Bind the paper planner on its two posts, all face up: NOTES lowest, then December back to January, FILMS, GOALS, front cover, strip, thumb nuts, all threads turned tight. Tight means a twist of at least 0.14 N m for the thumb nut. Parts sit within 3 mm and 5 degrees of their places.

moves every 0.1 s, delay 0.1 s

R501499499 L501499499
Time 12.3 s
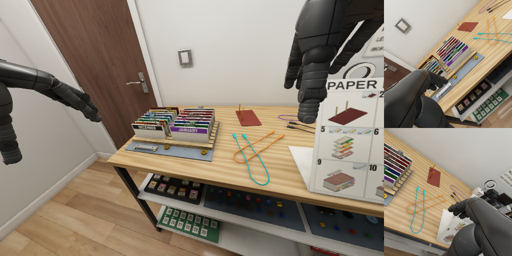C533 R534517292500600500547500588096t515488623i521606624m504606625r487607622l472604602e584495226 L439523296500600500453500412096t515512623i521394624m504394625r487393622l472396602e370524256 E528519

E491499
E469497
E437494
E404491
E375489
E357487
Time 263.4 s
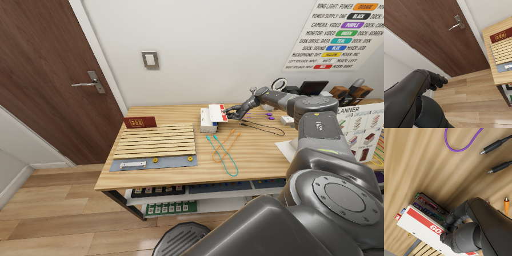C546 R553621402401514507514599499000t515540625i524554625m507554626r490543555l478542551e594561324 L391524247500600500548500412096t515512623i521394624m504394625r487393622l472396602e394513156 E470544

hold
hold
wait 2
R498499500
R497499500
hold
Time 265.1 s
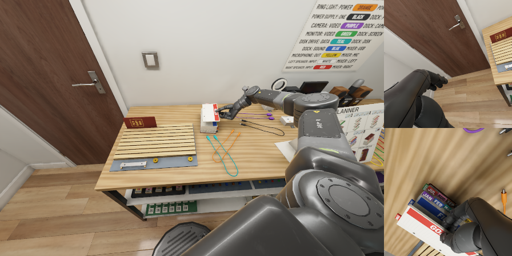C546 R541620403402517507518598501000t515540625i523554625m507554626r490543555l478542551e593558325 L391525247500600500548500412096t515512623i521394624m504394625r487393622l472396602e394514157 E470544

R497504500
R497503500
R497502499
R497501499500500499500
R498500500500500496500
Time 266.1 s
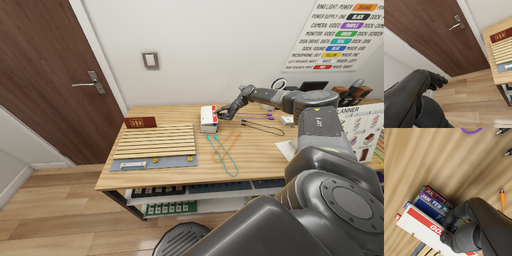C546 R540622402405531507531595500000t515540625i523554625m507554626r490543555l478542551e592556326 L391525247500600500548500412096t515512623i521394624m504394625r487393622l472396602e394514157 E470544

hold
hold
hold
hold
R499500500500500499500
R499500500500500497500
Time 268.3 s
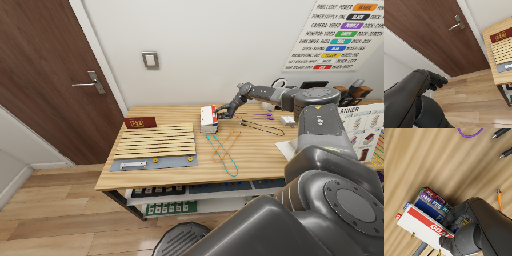C546 R539622403407536507536593501010t515534625i524559625m507559625r490543555l478542551e592554326 L391525247500600500548500412096t515512623i521394624m504394625r487393622l472396602e394514157 E470544

R507499500
R513497500
R516493499501498499500m500499500
R510488498503496497500
R489477497507492494500r500499502l500499501
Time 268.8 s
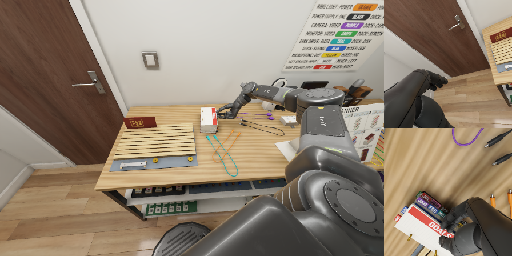C546 R545620402407537505537593503010t515534625i524559626m507560626r490543555l478542551e594554324 L391525247500600500548500412096t515512623i521394624m504394625r487393622l472396602e393514156 E470544

R466469495510488490500r500498504l500498504
R448465494513484487500r500496505l501497504e490476507
R441469493515481485500r500498506l501499505e481475510
R436475493516480484500m499499500e473475514
R436486492516480484500l500500502
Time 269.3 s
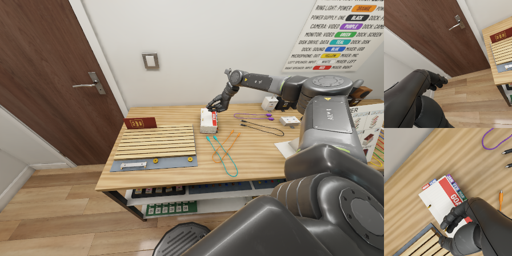C546 R522607399419558491552578535010t515534625i524559626m507560626r490540562l479539556e588543328 L391525247500600500548500412096t515512623i521394624m504394625r487393622l472396602e393514157 E470544

R435491492516480484500r500500502l500500502
R435493492517480484500r500500502
R435495491517480483500l500500502
R435495490517479483500r500500502
R436496490516480484500e439483509
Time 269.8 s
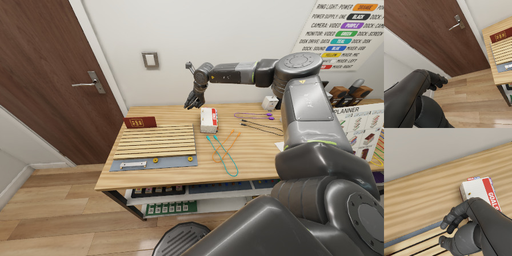C546 R490604395445582486550546573010t515534625i524559626m506559626r490540565l478539559e565534336 L391525247500600500548500412096t515512623i521394624m504394625r487393622l472396602e394514156 E470544

R436496491516480484500
R435496490517480484500l501500501e437494502
R436496490517480484500e438502499
R437497490516480485500
R437498490516480485500
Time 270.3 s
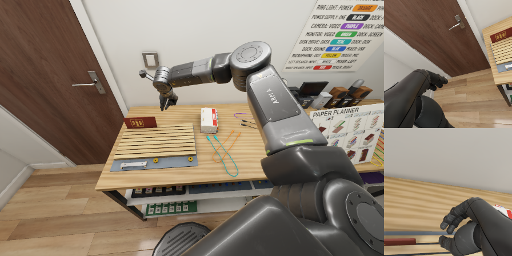C546 R458603391474597497528511595010t515534625i524559626m506559626r490540566l479539560e533532337 L391525247500600500548500412096t515512623i521394624m504394625r487393622l472396602e394514157 E470544

R439500489516481485500e442515487
R445505490515482486500e448525488
R455513492512485489500e456527487
R466518494510489492500e463522486
R477517496507493495500e474518488
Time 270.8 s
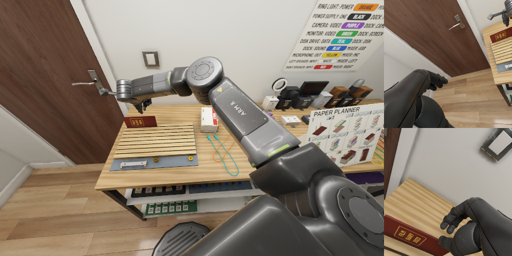C546 R433607387496599515499485599010t515534625i524559626m506559626r490540566l479539560e508541331 L392525247500600500547500412096t515512623i521394624m504394625r487393622l472396602e395513157 E470544

R486515498505495496500e484518492
R494509499
hold
hold
hold
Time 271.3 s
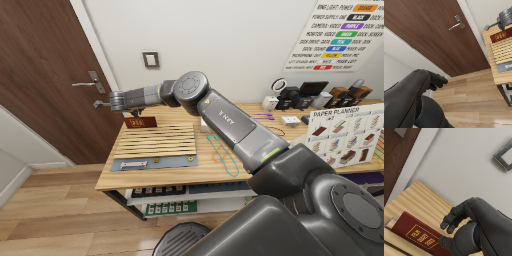C546 R429611387499598519494481598010t515534625i524559626m506559626r490540566l479539560e504546329 L392525247500600500548500412096t515512623i521394624m504394625r487393622l472396602e395513157 E470544

hold
hold
hold
R503499501
hold
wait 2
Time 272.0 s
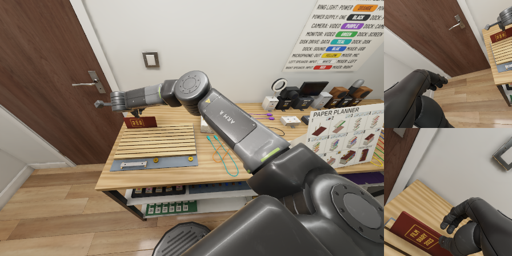C546 R429611387499598519494481598010t515534625i524559626m506559626r490540566l479539560e504546329 L392525247500600500548500412096t515512623i521394624m504394625r487393622l472396602e395513157 E470544

hold
R500505501
R500512502500499500500
R500515503
R501512502
R501509501
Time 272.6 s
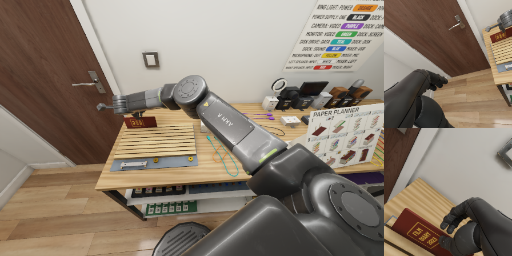C546 R429617388499598519493481598010t515534625i524559626m506559626r490540566l479539560e503549328 L392525247500600500548500412096t515512623i521394624m504394625r487393622l472396602e395513157 E470544

R501508500
hold
hold
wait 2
Rt500507500i500495500m500495500
hold
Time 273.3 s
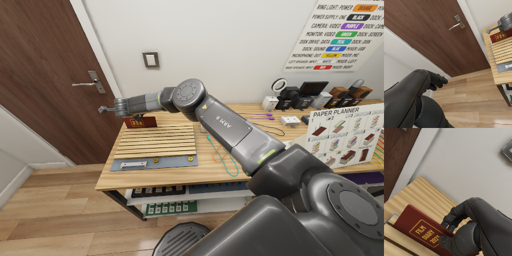C546 R429619388499598519493481598010t515535625i524559626m506559626r490540566l479539560e502551328 L392525247500600500548500412096t515512623i521394624m504394625r487393622l472396602e395513157 E470544

Rt500507500i500494500m500494500
Rt500504499m500499499
Rt501510496i499496498m500496497r500500499l500500499
Rt502516494i498494497m500494496r500500497l500500497
Rt502520492i498492496m500492496
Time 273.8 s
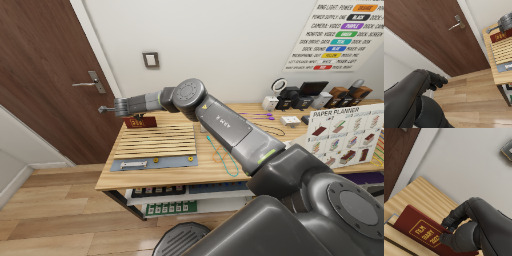C546 R429619388499598519493481598000t515539625i524555626m506555625r490540566l479539559e502551328 L392525247500600500548500412096t515512623i521394624m504394625r487393622l472396602e395513157 E470544

Rr500500497
Rm499492496r500500497l501500498
Rl501501498
Ri498491497r500500497l501501498
Rt502518493r500500497l500500498
R501493500
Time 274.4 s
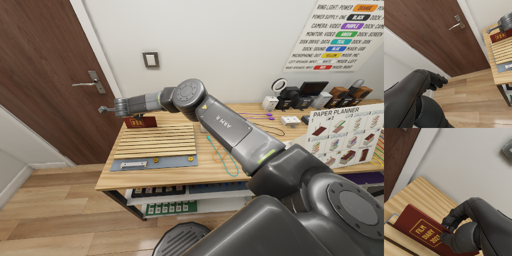C546 R429619388499598519493481598000t515540625i524555626m506555625r491540560l479540555e502551328 L392525247500600500548500412096t515512623i521394624m504394625r487393622l472396602e395513157 E470544

R501484500r499501497l500500498
R501470500
R501456500
R502445500r500501499l500501499
R503441500
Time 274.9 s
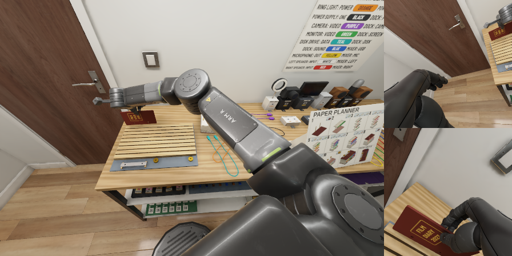C546 R429603388498598519493481598000t515540625i524554626m506555625r490541557l479540552e505541329 L392525247500600500548500412096t515512623i521394624m504394625r487393622l472396602e395513157 E470544

R513447502497503503500
R532461505491509509500r500501499l500501499
R552476509485514514500
R562487511482517516500
R565494511481518517500
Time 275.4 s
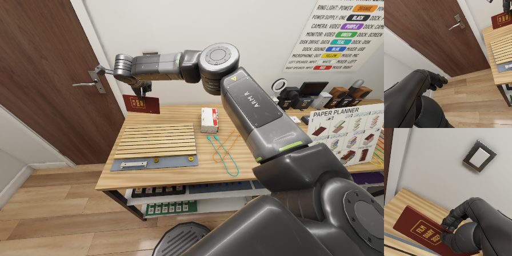C546 R445585390484599504511497599000t515540625i524554626m506555625r490542556l478542551e525530335 L392525247500600500547500412096t515512623i521394624m504394625r487393622l472396602e395513157 E470544

R565497510481518518500
R565500509481518518500
R565502509481518517500
R565506509481518517500
R564510509481518517500
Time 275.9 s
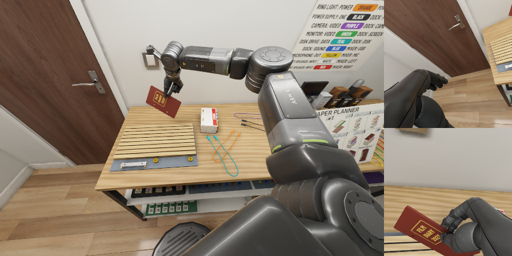C546 R476585394452587485536535586000t515540625i524554626m506555625r490542556l478542551e558535338 L391525247500600500548500412096t515512623i521394624m504394625r487393622l472396602e394514157 E470544

R564513509481518517500e556517490
R563515508482518517500
R563517508482518517500
R562518507482517517500
R562517508482517517500
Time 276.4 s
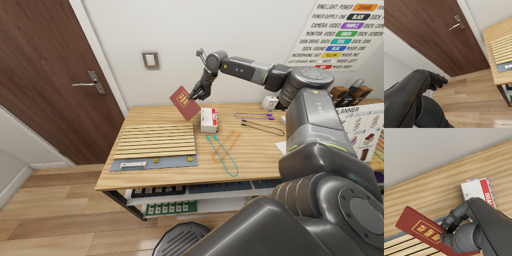C546 R507592397423561481542571556000t515540625i524554626m506555625r490542556l478542551e584545331 L391525247500600500548500412096t515512623i521394624m504394625r487393622l472396602e394514157 E470544

R562518507482517517500
R561522507482517517500
R556526506483516516500
R551531505485515514500
R544534504487513513500
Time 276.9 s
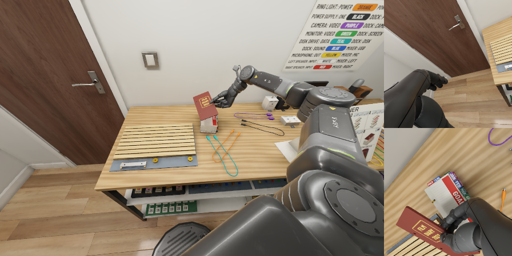C546 R536603400405531493529594520000t515540625i524554626m506554625r490542556l478542551e596554323 L391525247500600500548500412096t515512623i521394624m504394625r487393622l472396602e393514157 E470544

R538537504488511511500
R533537504490510510500
R526532503492508507500
R519524501494506505500
R511513501497504503500
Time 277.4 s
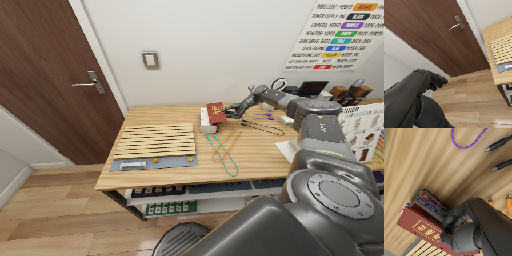C546 R552620402401515505515599501000t515540625i524554626m506554625r490542556l478542551e594563323 L391525247500600500548500412096t515512623i521394624m504394625r487393622l472396602e393514156 E470544

R504505500
hold
hold
R499499500499500500500
Rt503518493i498491496m499493497r499501500
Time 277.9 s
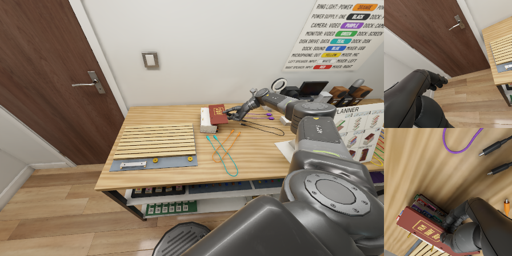C546 R553621402401514506514599500000t515540625i524554626m506554625r490542556l478542551e594564323 L391525247500600500548500412096t515512623i521394624m504394625r487393622l472396602e393514157 E470544

hold
hold
hold
R498499500
R497500500
hold
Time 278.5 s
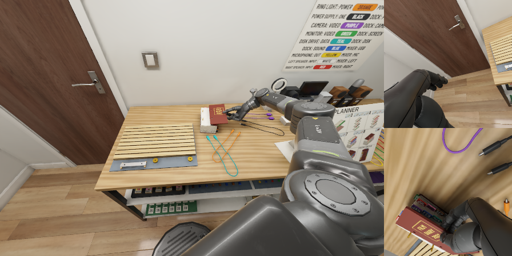C546 R553621402401514506514599499000t515540625i524554625m506555625r489543556l478542551e594565324 L391525247500600500548500412096t515512623i521394624m504394625r487393622l472396602e393514157 E470544

hold
hold
R491496501499500501500e498495501
R482493502499501502500
R475493502498501503500
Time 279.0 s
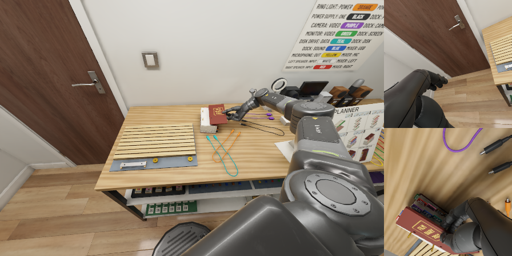C546 R551620402401513506513599498000t515540625i524554625m506555625r489543556l478542551e593563324 L391525247500600500548500412096t515512623i521394624m504394625r487393622l472396602e393514157 E470544

R475496502498501503500
R480499501
R487502499499500501500
R493503498
R496504499
